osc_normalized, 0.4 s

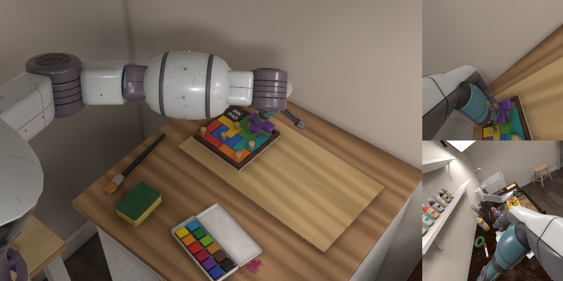R 503 -559 282, 85 -11 -52, -23 -96 -17, 119, tips 21 -14 152, 30 130 154, 6 130 155. L 810 148 83, -3 34 -94, -98 -21 -5, 1, tips 21 -43 153, 24 -73 155, 9 -55 79. Base. Camera -23 -399 1082, 51 44 -74, 65 -76 -1

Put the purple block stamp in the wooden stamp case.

[0.000, 0.000, 0.000, 0.000, 0.000, 0.000, -1.00, 0.000, 0.000, 0.000, 0.000, 0.000, 0.000, 0.000, 0.000, 0.000, 0.001, 0.000, -0.065, -0.003, 0.000, 0.009, 1.00, 0.000, 0.000, 0.000, 0.000, 0.000, 0.000, 0.000, 0.000, 0.000, 0.000, 0.000, 0.000]
